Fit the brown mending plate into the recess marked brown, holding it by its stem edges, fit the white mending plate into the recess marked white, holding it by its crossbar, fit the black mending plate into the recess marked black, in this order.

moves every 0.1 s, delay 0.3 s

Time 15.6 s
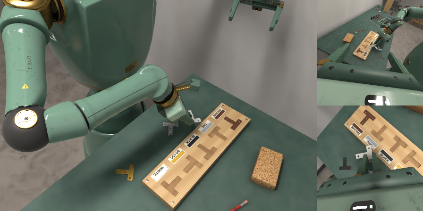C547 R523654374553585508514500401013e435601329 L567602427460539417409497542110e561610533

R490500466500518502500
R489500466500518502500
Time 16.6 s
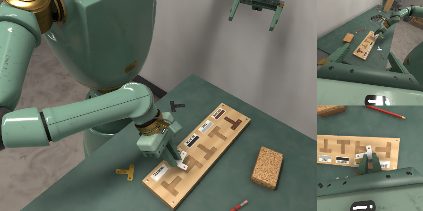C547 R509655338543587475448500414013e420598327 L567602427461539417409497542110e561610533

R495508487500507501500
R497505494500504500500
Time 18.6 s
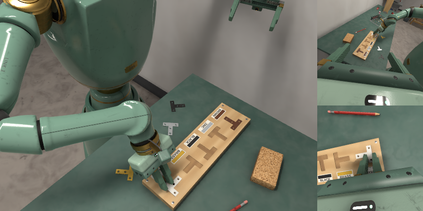C547 R505662328536587467432500426013e418601328 L567602427461539417409497542110e561610533

hold
hold
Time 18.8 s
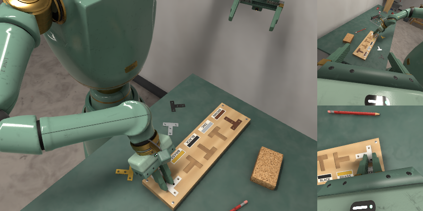C547 R505662328536587467432500426013e418601328 L567602427461539417409497542110e561610533

hold
hold
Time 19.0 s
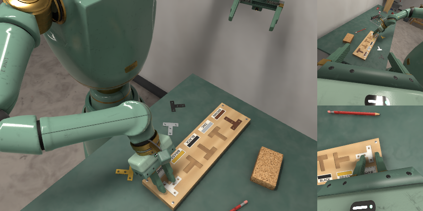C547 R505662328536587467432500426028e418601328 L567602427461539417409497542110e561610533

R500493505500501500500
R501486512500503500500e507492497
R502483521501506500500e518484496
R503485529501508501500e527476495
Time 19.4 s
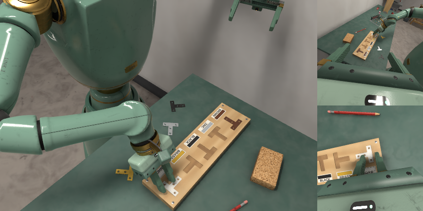C547 R505662329536587467432500426028e418601328 L567602427461539417409497542110e561610533

R503487537501511501500e539472497
R503489543501513501500e549474502
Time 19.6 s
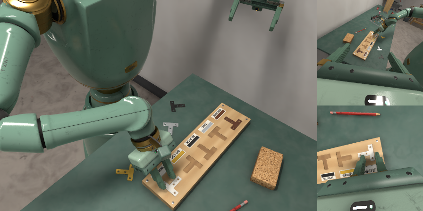C547 R505659332535587466430500429028e421597327 L567602427461539417409497542110e561610533

R505492547501514501500e555481508
R507495550502515501500e559484515 L500499501
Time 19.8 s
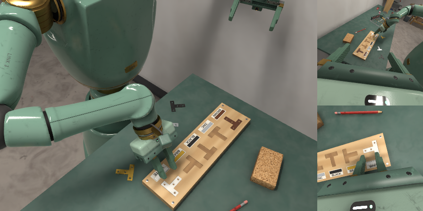C547 R506655339532588465425501434028e429591326 L567602427461539417409497542110e561610533

R505497553502515501500e563482523
R502498553501515501500e561481529
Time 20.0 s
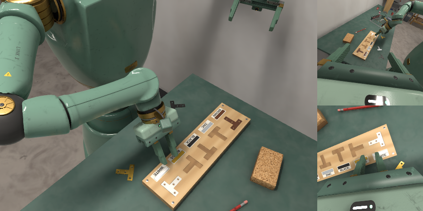C547 R507653349528588462419501442028e441587327 L567602427461539417409497542110e561610533

R502500553502515501500e558484535
R504502553502515501500e554487540
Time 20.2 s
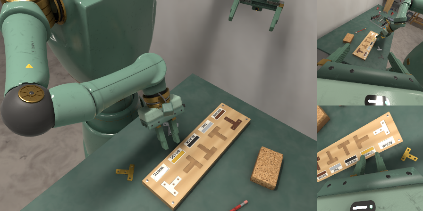C547 R509653360523589460413501451028e454583332 L567602427461539417409497542110e561610533

R504505549502514501500e545493541
R503507546502513501500e536501539
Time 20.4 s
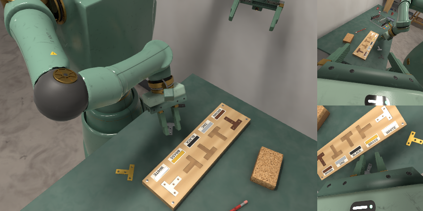C547 R510652372518589458408501462028e467579339 L567602427461539417409497542110e561610533

R502509539502511501500e528504535
R502511531501509501500e520508527
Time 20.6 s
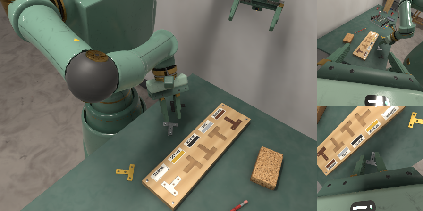C547 R511653383513590458404501472028e478578348 L567602427460539417409496542110e561610533

R502514522501506500500e513512520
R501514514501503500500
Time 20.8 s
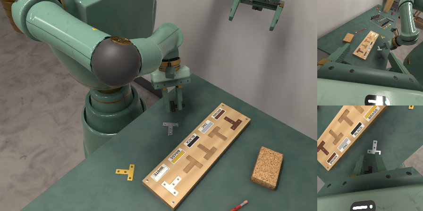C547 R512655392508590457402500482028e484578356 L567602427461539417409497542110e561610533

R500508506501501500500
R500502502
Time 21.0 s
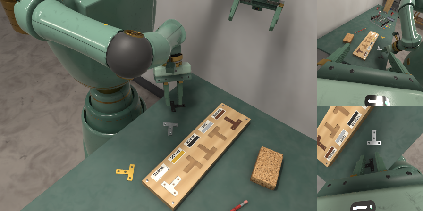C547 R512658398505590457401499488028e488581361 L567602427461539417409496542110e561610533

hold
hold
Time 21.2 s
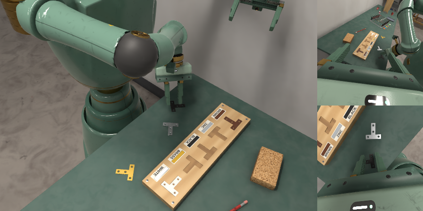C547 R513661401504590457401499490028e488583363 L567602427461539417409497542110e561610533

R499505496500501500500
R499510493500502500500
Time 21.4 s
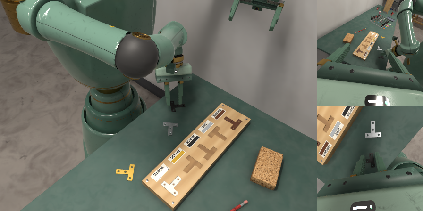C547 R513661401504591458400500490028e488583363 L567602427461539417409497542110e561610533

R499512495500502500500
R500510498
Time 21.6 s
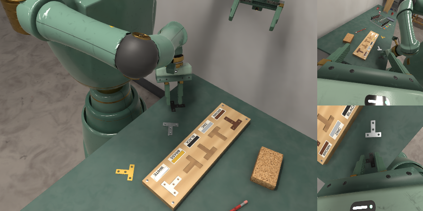C547 R513662400504591458400500491028e488583362 L567602428461539417409497542110e561610533

R500507500
R500505501
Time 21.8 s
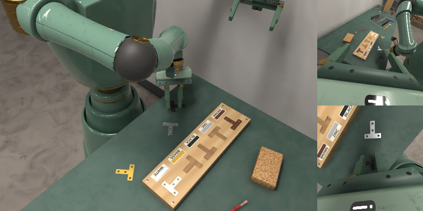C547 R512665399503591458400499492028e488585362 L567602427461539417409496542110e561610533

R500503500
hold
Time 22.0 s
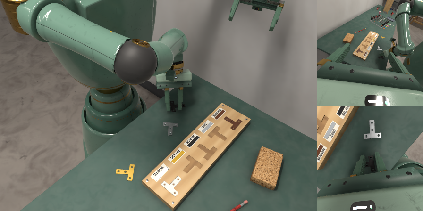C547 R513666399503591458400500493028e487587362 L567602427461539417409497542110e561610533

hold
R499500500500500500480
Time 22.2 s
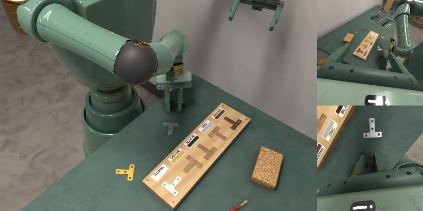C547 R513667399503591458400500492028e488587362 L567602427461539417409497542110e561610533

hold
hold
hold
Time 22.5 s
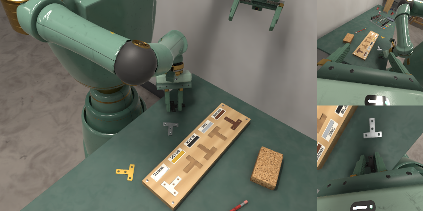C547 R513667399503591458400500492028e487587362 L567602427461539417409497542110e561610533

R500497499
R501491497500497500500
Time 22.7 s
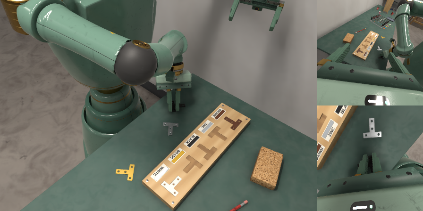C547 R512667399503591458400500492013e487587362 L567602427461539417409497542110e561610533

R503486495500492500504
R506485492499487500500
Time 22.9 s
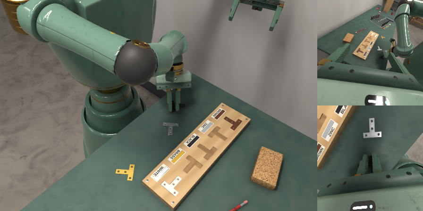C547 R513667399503591458400500492013e487587362 L567602427461539417409496542110e561610533

R508487489499484499500
R509489488499482499500
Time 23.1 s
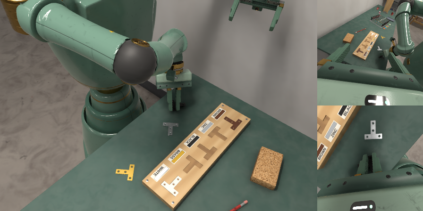C547 R513664398505591458401500487013e487584360 L567602427461539417409497542110e561610533

R509491489499482500500
R508493489499482500500
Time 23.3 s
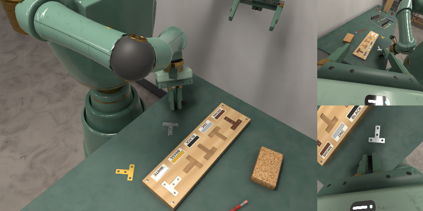C547 R515661395511590458403500475013e486580358 L567602427461539417409497542110e561610533

R508494489499482500500
R508495489499482499500
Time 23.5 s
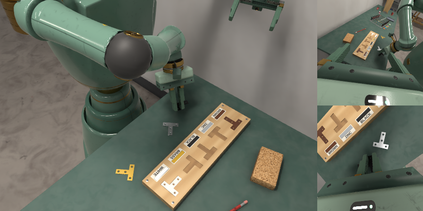C547 R517659393517590460408500461013e484577356 L567602427461539417409497542110e561610533

R508495489499482499500
R507496489500482500500
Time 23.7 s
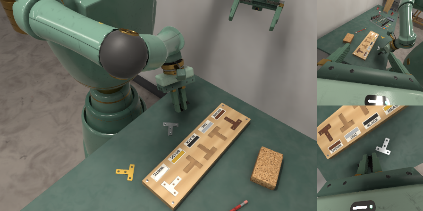C547 R519658390522590462414500449013e482575353 L567602427461539417409497542110e561610533

R508496489500482499500
R508496489500482499500
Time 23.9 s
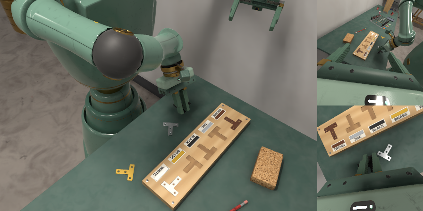C547 R521657388528589465422500438013e480573351 L567602427461539417409497542110e561610533

R508497489499482499500
R507497490499482499500
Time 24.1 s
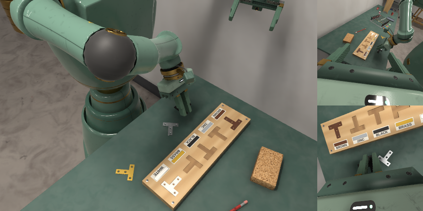C547 R523656385533589469431500428013e476572347 L567602427461539417409497542110e561610533

R507497490500482499500
R508498489500482499500
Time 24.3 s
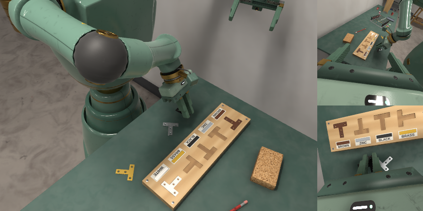C547 R524655383537589473442500419013e473571344 L567602427461539417409497542110e561610533

R508498489500482499500
R507498489500483499500e486494491
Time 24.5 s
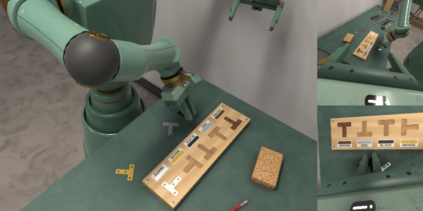C547 R526655381541588478454500411013e469570341 L567602427461539417409497542110e561610533

R506499489500483499500e487494492
R507498490500482499500e486496492
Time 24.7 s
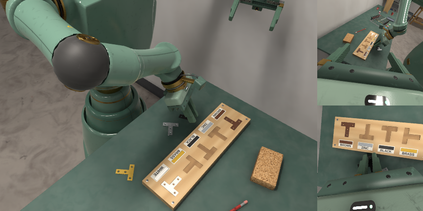C547 R528654378545588484467500406013e466569339 L567602427461539417409497542110e561610533

R507499490500481499500
R507499489500482499500
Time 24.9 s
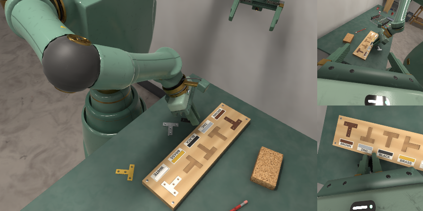C547 R529654376547588490479500402013e463568337 L567602427461539417409497542110e561610533

R507500489500482500500
R507500489500482500500e491498495
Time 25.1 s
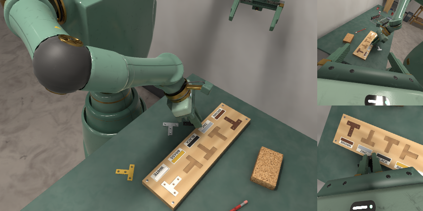C547 R531654374549587497494500400013e460567335 L567602427461539417409497542110e561610533

R506500490500482499500e492505495
R506500489500482499500e491507494
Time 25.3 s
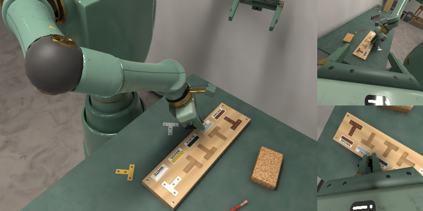C547 R533654371549587504507500400013e458566335 L567602427461539417409497542110e561610533

R507500489500482499500e494506496
R507501489500482499500e498508498
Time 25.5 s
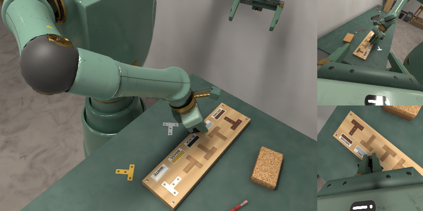C547 R534654369548587510521500402013e456567333 L567602427461539417409496542110e561610533

R507501489500482499500
R506502489500481499500
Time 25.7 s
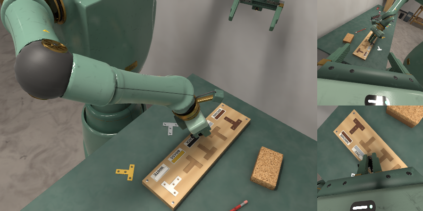C547 R536654366547587517534500406013e455568333 L567602427461539417409497542110e561610533

R506503490500481499500
R507504490501481499500
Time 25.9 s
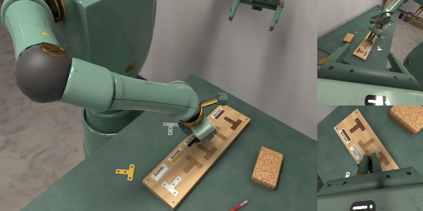C547 R537655364545586523546500411013e455571332 L567602427461539417409497542110e561610533

R506505491501483499500
R504508493500486499500
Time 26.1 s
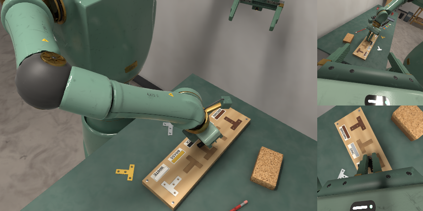C547 R539655362541586530559500419013e454575332 L567602427461539417409497542110e561610533

R502507495500491499500
R501503498500496500500
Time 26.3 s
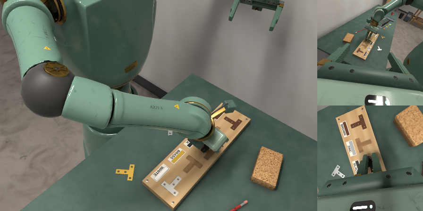C547 R540657359538585536569501427013e455580332 L567602427461539417409497542110e561610533

hold
hold
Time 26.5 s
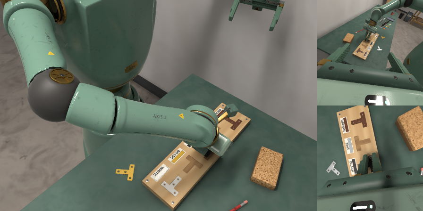C547 R541658358535585539574500433013e456583333 L567602427461539417409497542110e561610533

hold
R501502501500501500500
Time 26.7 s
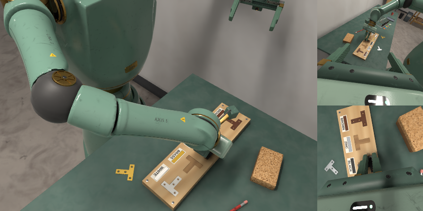C547 R541658358535585539574500433013e456583333 L567602427461539417409497542110e561610533

R502505503500502500500
R502505503
R501504501
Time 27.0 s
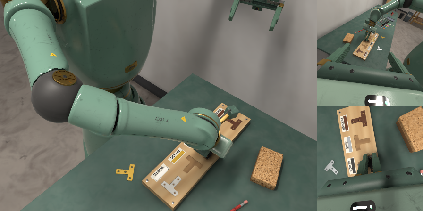C547 R541659358535585539574500433013e457583333 L567602427461539417409497542110e561610533

R499503501
R498502501
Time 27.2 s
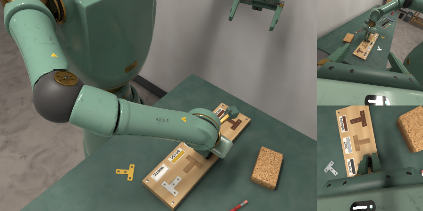C547 R541660359535585539573500432013e457584333 L567602427461539417409497542110e561610533

hold
R499501499
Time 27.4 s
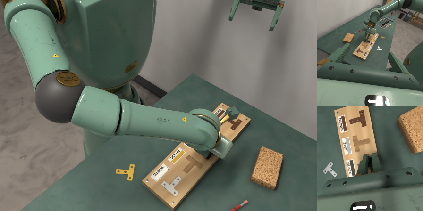C547 R542661359535585539573500432013e457584333 L567602427461539417409497542110e561610533

hold
R500501500
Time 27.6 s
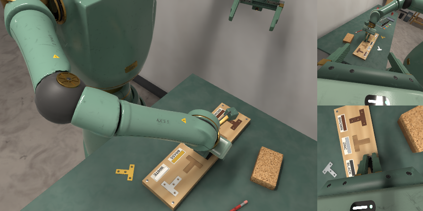C547 R541661359536585538573500432013e457584333 L567602427461539417409497542110e561610533

hold
hold
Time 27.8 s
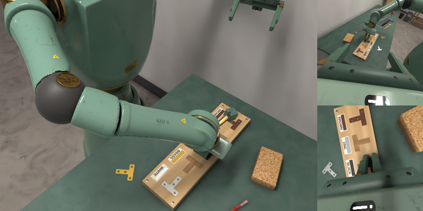C547 R541662359535585538573500432013e457585333 L567602427461539417409497542110e561610533

R499501500500500500515
hold
hold
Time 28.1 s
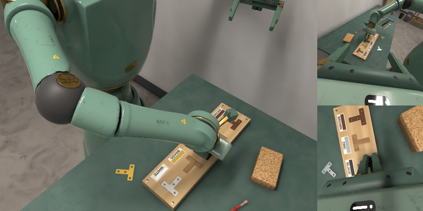C547 R541662359535585538573500432013e457585333 L567602427461539417409497542110e561610533

hold
hold
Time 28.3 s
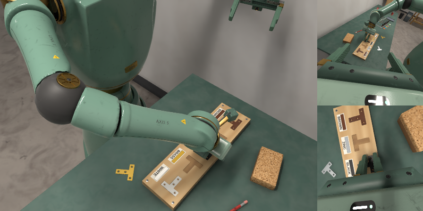C547 R541662358536585538573500432028e457585333 L567602427461539417409497542110e561610533

hold
R498492501500500500507
R498482501500500500540
R496473501500500500540
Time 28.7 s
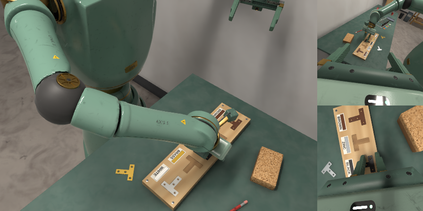C547 R541662358536585538573500432028e457585333 L567602427461539417409497542110e561610533

R493469502500500500540
R489465504500500500540
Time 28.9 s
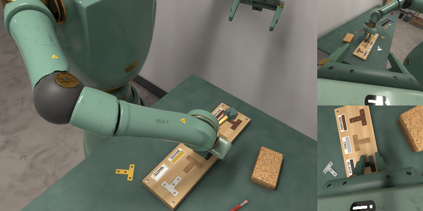C547 R541658359536585538573500432060e456582333 L567602427460539417409496542110e561610533

R484464506500500501512
R481466507
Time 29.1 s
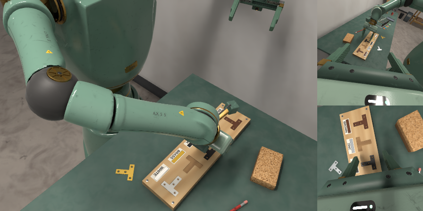C547 R540652359536585538573500432098e454578331 L567602427460539417409497542110e561610533

R479470508e479476495
R480476508501500500500e480480496
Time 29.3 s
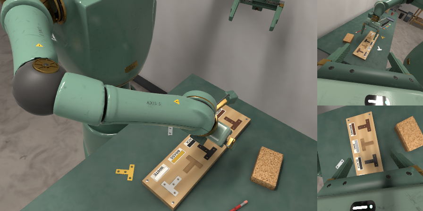C547 R536644360536585538573500432110e450572330 L567602427460539417409497542110e561610533

R482481507
R489490504
